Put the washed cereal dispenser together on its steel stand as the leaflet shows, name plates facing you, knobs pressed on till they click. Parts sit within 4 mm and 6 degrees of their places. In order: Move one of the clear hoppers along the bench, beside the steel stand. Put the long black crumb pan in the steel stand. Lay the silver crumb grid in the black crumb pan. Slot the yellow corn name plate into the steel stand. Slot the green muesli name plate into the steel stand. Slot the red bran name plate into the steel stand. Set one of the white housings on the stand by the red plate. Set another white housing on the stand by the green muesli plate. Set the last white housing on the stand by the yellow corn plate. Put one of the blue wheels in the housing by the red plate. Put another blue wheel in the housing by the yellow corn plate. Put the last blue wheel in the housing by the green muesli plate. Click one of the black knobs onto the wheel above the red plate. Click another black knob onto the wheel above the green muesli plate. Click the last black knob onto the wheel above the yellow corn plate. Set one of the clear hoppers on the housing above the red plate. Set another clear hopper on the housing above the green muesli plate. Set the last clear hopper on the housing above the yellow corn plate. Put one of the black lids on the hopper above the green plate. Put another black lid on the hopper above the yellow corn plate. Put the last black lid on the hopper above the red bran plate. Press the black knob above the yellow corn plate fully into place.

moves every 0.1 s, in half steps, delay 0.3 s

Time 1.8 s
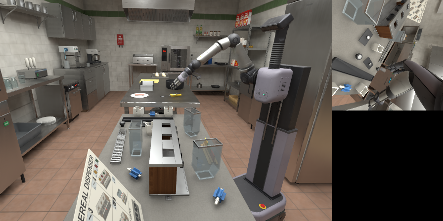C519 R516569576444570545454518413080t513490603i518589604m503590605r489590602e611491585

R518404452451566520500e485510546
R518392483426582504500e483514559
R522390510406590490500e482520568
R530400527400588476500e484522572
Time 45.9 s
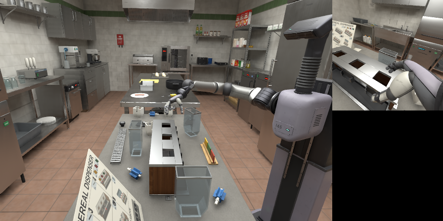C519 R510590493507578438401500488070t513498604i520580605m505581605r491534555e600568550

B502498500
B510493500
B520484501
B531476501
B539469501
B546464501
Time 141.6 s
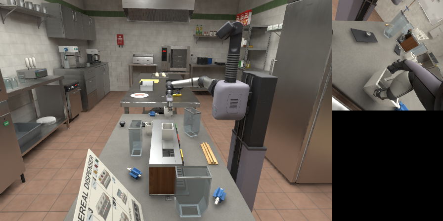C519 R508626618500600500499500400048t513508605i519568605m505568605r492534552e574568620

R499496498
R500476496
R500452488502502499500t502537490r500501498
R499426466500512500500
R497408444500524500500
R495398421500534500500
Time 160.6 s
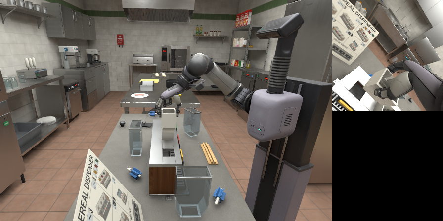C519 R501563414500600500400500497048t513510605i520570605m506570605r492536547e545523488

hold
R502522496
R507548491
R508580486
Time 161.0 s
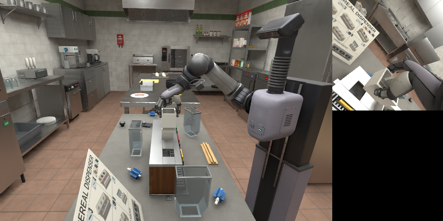C519 R501563414500600500400500497048t513510605i520570605m506570605r492536547e545523488

R508598486e479528492
R507596489
R506584494
R505556497
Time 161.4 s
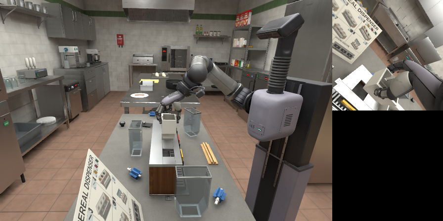C519 R501571412500600500400500497048t513510605i520570605m506570605r492536547e544524487

R503532498
hold
R502506499
hold
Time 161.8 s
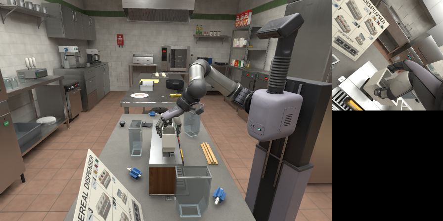C519 R502584411500600500400500497048t513510605i520570605m506570605r492536547e541528486

hold
hold
R503500498506498506500
R505502497512498512500
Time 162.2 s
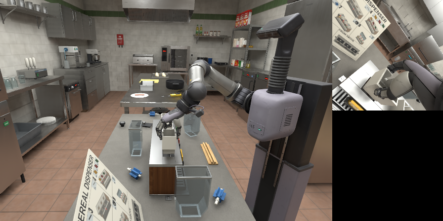C519 R502585411500600500400500497048t513510605i520570605m506570605r492536547e540529486

R510506497515498517500
R510506497516498519500
R510510497515498517500
R507512496511500514500
R509512495508500509500
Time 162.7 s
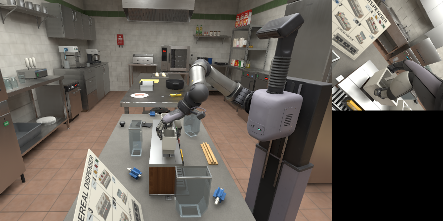C519 R502586411495600504400496496048t513510605i520570605m506570605r492536547e541528484

R509508492
R514506489e498506489
R517504485
R515506486
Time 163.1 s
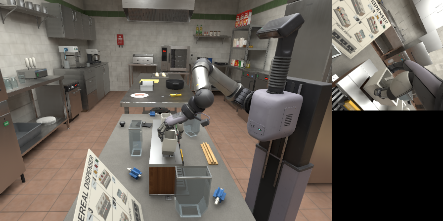C519 R503588411487599511401488495048t513510605i520570605m506570605r492536547e542526480

R509506492
R505510497499500498500
R501512502497500495500
R495512508493500488500
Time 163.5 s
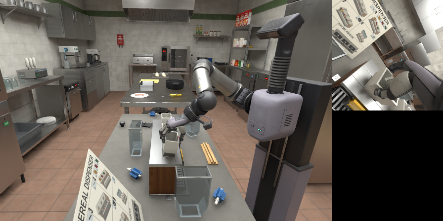C519 R504589409486598512401487495048t513510605i520570605m506570605r492536547e542527478

R488510512490500483500
R487510513485500479500
R487512513485500479500
R492514510
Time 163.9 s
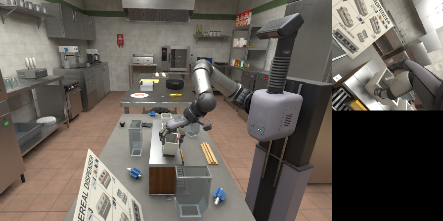C519 R504591409488599510401488495048t513510605i520570605m506570605r492536547e541528479

R496514505
R499508503498500497500
hold
R502500499
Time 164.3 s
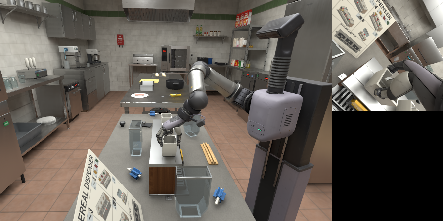C519 R502593411498600503400498496048t513510605i520570605m506570605r492536547e539531484

hold
hold
Rt502528494i498486498m500485497
Rt501510499i499495500m500495499
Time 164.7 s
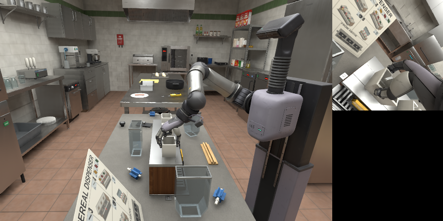C519 R502594411500600502400500496048t513510605i520570605m506570605r492536547e539531484

Rt500499500i500501500m500501500
Rt500498500i501502500m500502500
Rt500497500i500503500m500503500
Rt500497500i500504500m500504500
Rt500489499i500510500m500510500r500499504
Rt500492500i500507500m500507500
Rt500495500i500502500m500503500r500499505
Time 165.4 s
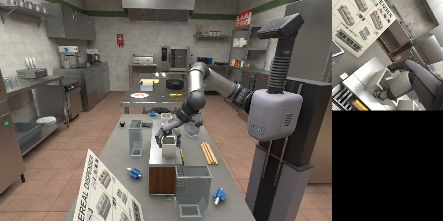C519 R502594411500600502400500496053t513507605i520572605m506572606r492536547e539531484

Rt500499500r500499504
Rt500501500i500499500r500499504
hold
hold
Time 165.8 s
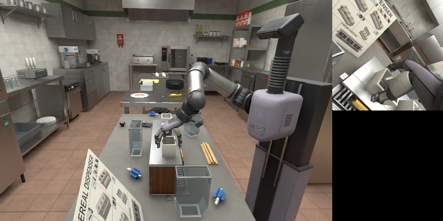C519 R502594411500600502400500496070t513498604i520580606m506581606r492535551e539531484

R504484500
R508470498500498500500
R521462492500486500500
R537466488500472500500e505492520
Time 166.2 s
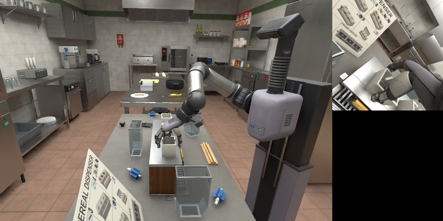C519 R502594411500600502400500496068t513499604i520579606m506580606r492534555e539531484

R556476481500450500500e502496531
R569482475500434500500e500502539
R582488470500418500500e499504542
R592492467500408500500e497510541
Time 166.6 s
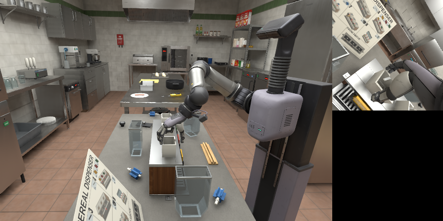C519 R505589410500600502401500488068t513499604i520580606m506580606r492534555e540529486

R596494466500404500500e495514538
R598496465497402499500e491520531
R598498465499402498500e489524520
R598504465499400498500e486530511
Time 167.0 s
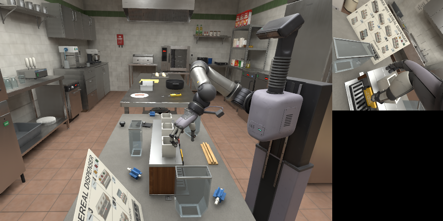C519 R515588406499600502412500452068t513499604i520579606m506580606r492534555e540530492

R598510465499400498500e481536500
R595520465499400498500e477544488
R589536466499402498500e472554477
R579552469499402498500e469570467
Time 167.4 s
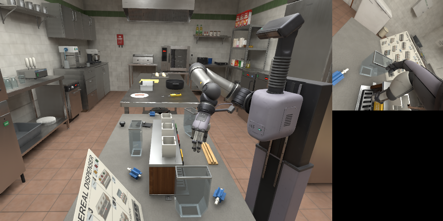C519 R532587400498600501455500411068t513499604i520579606m506580606r492534555e538533495

R565568476499402498500e468586461
R552580481499400498500e469598456
R536592486499400498500e474602452
R523596491499400498500e481606448
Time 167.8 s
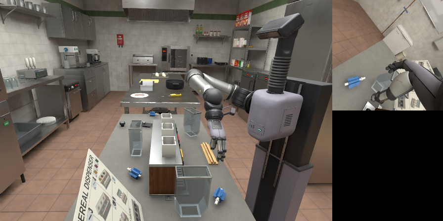C519 R545592396499600501500501400068t513499604i520579606m506580606r492534555e535541492

R513596495500406500500e490598443
R508590498500412500500
R504580500500428500500
R504570500500444500500
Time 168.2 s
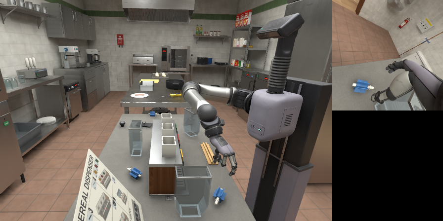C519 R551605394499600500551501414068t513499604i520579606m506580606r492534555e530556485

R502564499500464500500
R502560499
R502546499
R502530499
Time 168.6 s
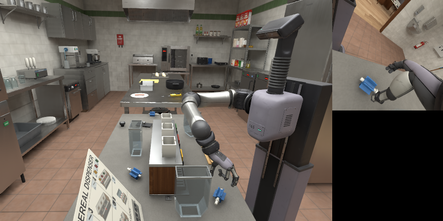C519 R552620393500600500584500445068t513499604i520579606m506580606r492534555e530568478

hold
hold
hold
hold
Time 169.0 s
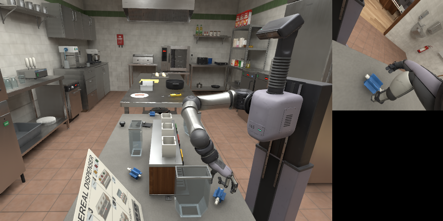C519 R552627393500600500587500450068t513499604i520579606m506580606r492534555e530572475

R501500502
hold
hold
R502500499
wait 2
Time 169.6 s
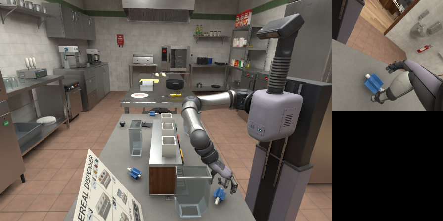C519 R552628393500600500587500450068t513499604i520579606m506580606r492534555e530572475

R503512501t500508500i500493500m500492500
R502524503500502500500t500512500i500489500m500489500
R503534505t500512500i500490500m500489500e502524503
R502536503t500501500i500501500m500499500
R503528501t500509500i500496500m499495499r500500499
R502518499t500502500i500497500r500500501
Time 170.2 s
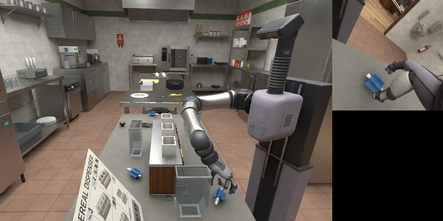C519 R552629393500600500587500450055t513505605i520573606m506573606r492534555e530573475

R502508499t500503500m500495500
Rt500504500i500498500m500498500r500500501
Rt501517497i499492499m500493499r500500498
Rt500504499i500497499m500497499r500500499
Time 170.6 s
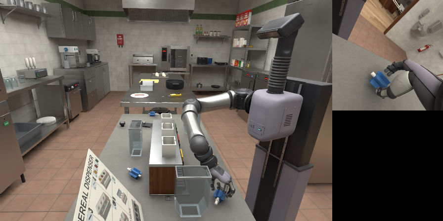C519 R552634394500600500586500449043t513512605i520569606m505568605r492534555e531576475

Rt500495500i501500500m500502500
Ri501503500m500504501r500500501
hold
Rt500504500i500495500m500496500
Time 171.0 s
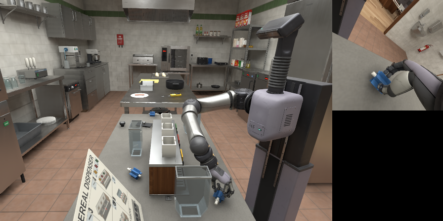C519 R552635394500600500586500449026t513523603i519562605m505561604r492534555e531576475

Ri500495500m500495500
Rt500505500i500495500m500495500
Rt500504500i500495500m500495500
Rt500503500i500495500m500495500
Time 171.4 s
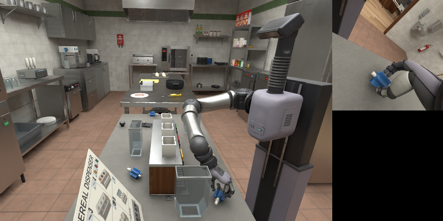C519 R552635394500600500586500449037t513514604i520564605m505565605r492534555e531576475

Rt500503500i500495500m500495500
Rt500504500i500495500m500495500
Ri500495500m500495500
Rt500501500i499495500m500495500
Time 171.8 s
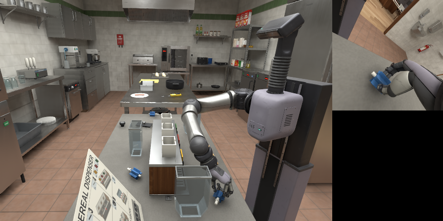C519 R552635394500600500586500449024t513521604i520557605m505558605r492534556e531576475

Rt500503499i499499499m500499499
Rt500509498i499497499m500498498r500500498
Rt501515496i499496498m500496497
Ri499494498m500494498r500500497
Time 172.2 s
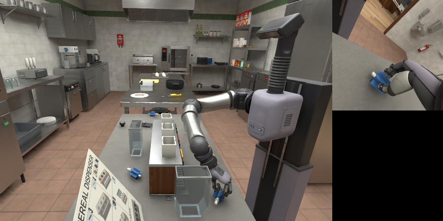C519 R552635394500600500586500449017t513522605i520552606m505552606r492534556e531576475

Ri499493498m500493498
Rr500500498
Rt501511497r500500498
Rr500500498
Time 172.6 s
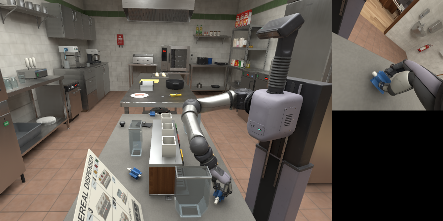C519 R552635394500600500586500449012t513527604i520551605m505551605r492534553e531576475

hold
R502496499r500500498
R501478502500502500500
R499458503500506500500
R497446506500520500500r500501498
R493442509500538500500
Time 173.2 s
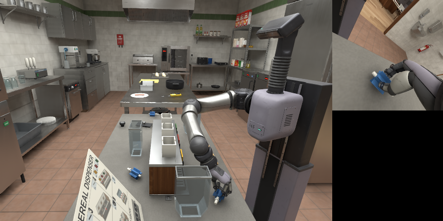C519 R552635394500600500586500449011t513526604i520551605m506551605r492534549e531576475

R489438513500558500500e492456558
R485430518500576500500
R483422522499588498500r500501500
R481418523497596499500
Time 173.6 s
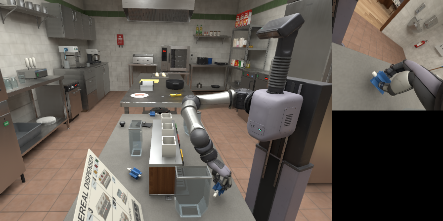C519 R551627395500600500579500439011t513526604i520551605m506551605r492535547e530572478

R482416525497598499500e515406568
R480416526499600498500e522404557
R480416526499600498500e526412548
R479416527499602498500e530414536
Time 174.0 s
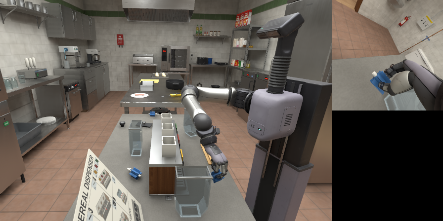C519 R548617398500600500549500413011t513526604i520551605m506551605r492536547e530561489

R479416527499602498500e531420526
R476418526499602498500e532424516
R472420528500602500500e531432505
R466422529500602500500
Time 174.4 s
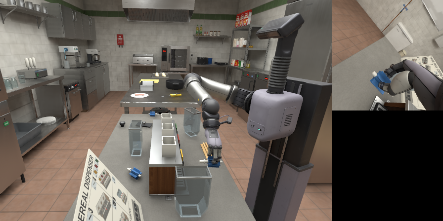C519 R544602403500600500490500400011t513526604i520551605m506551605r492536547e533547498

R462426534500602500500
R460432538500602500500
R458440548500602500500e529450490
R456448556500602500500e527458491
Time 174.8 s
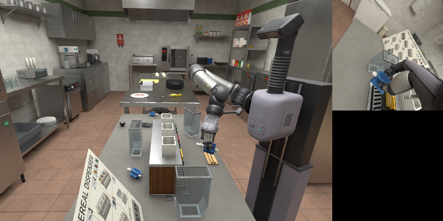C519 R540590407500600500440500420011t513526604i520551605m506551605r492536547e538535500

R454456560500600500500e523466491
R449466563500600500500e521470488
R447474564502600499500e516476484
R443484564502602499500e510482482
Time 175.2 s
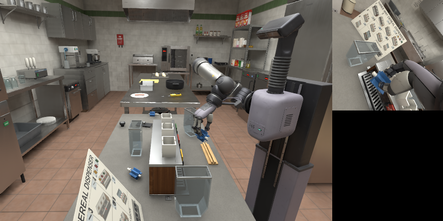C519 R533581415500600499407500464011t513526604i520551605m506551605r492536547e543527499

R443490564502602499500e504490479
R441496565503602501500
R442498567503600501500e513480474
R442498567503600501500e525468467
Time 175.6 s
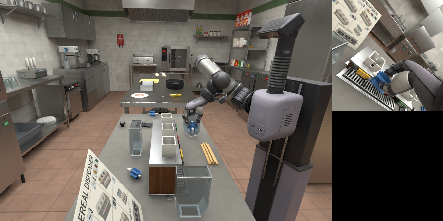C519 R524577425501600499402501518011t513526604i520551605m506551605r492536547e546523497

R442498567501600502500e532462460
R443498564501600502500e527466456
R443498564501598502500e526472450
R445496560500594500500e514484450
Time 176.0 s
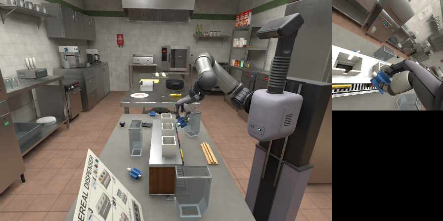C519 R516577434501600500421501561011t513526604i520551605m506551605r492536547e547520494

R453496553500582500500e509492455
R463496543500566500500e503498461
R475502529501546502500e502500468
R485508518501528502500e502500476
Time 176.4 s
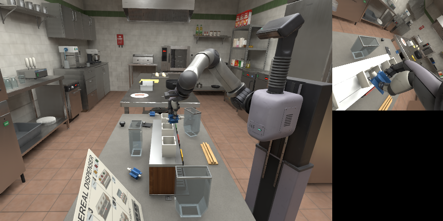C519 R505577446501600500470501595011t513526604i520551605m506551605r492536547e551516487

R493526509501516502500e503502477
R498538504
R500538500
R502528499
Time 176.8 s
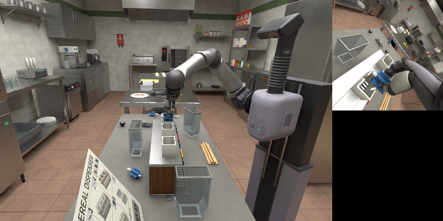C519 R501577451500600500495500600011t513526604i520551605m506551605r492536547e552515481

hold
hold
hold
hold
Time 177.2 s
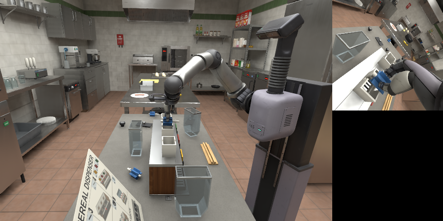C519 R500583451500600500497500600011t513526604i520551605m506551605r492536547e551516479

hold
R505500497503500510500
R507500496508500518500
R510502497509502520500
R510506497506502515500
R508506498
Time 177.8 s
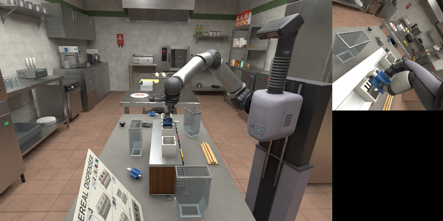C519 R500583451499600500497500600011t513526604i520551605m506551605r492536547e551516479

R506506499
R504506500500500500500
R503510501500500496500
R497512499500500488500
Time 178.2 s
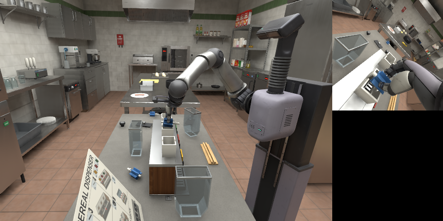C519 R501584451490599504498496600011t513526604i520551605m506551605r492536547e553515477

R493516500500500481500
R493518500500500481500
R495524499501500486500
R499528498
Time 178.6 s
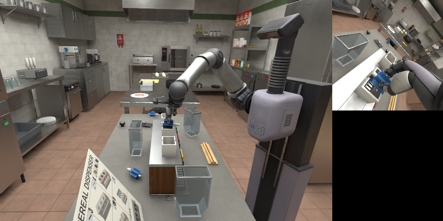C519 R501586451492600504498496600011t513526604i520551605m506551605r492536547e553515477

R502532499
R502526499
R502520499
R502512499
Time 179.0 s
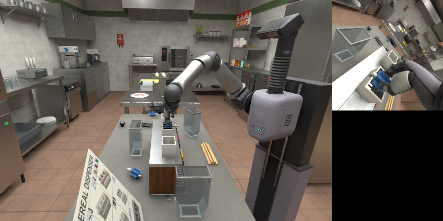C519 R500589451501600504498496600011t513527604i520551605m506551605r492536547e550519475

Re493506504
hold
hold
R503498498499500498500
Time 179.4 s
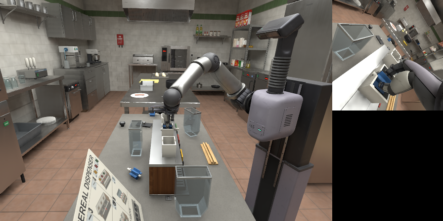C519 R500593451501600504498496600011t513527604i520551605m506551605r492536547e549520475

R503498498
hold
hold
R502496499t500506498i500497499m499497498
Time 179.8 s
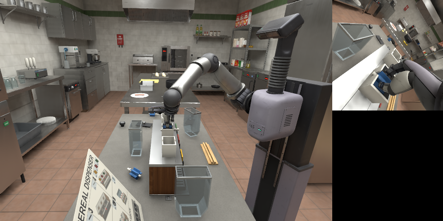C519 R500594451501600504498496600011t513527604i520551605m506550605r492536547e548520475

R503494498t499500500i500499500m500499500
R502492496t500498500i500502500m500501500
R502490496t500497500i500503500m500503500
R502490496t500497500i500504500m500504500
R502490496t500494500i500507500m500508500r500499502
